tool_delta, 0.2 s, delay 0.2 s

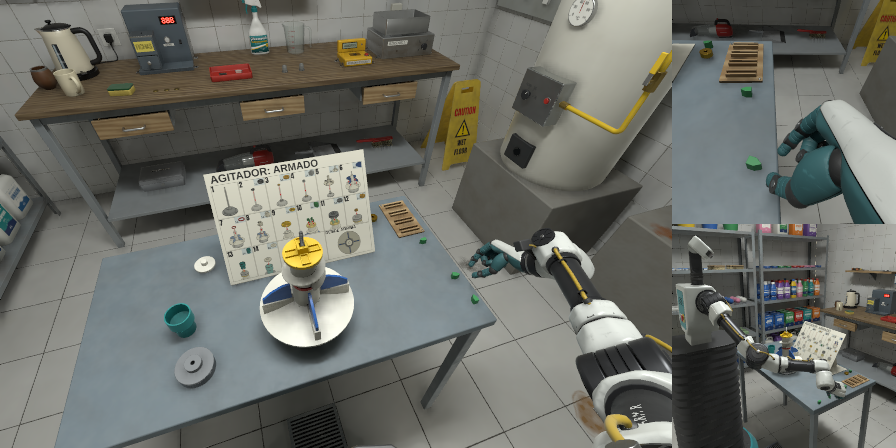R 375 680 534, -54 84 3, 6 0 100, 11, tips 15 29 125, 15 65 126, 6 43 75, -10 40 66, -21 39 60. Base. Head -18 42. Camera 733, 0 70 72, 100 -1 0

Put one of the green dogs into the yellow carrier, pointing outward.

R507504521499500502501t500500500i500501500m500500499r500500500l500500500 B500500500
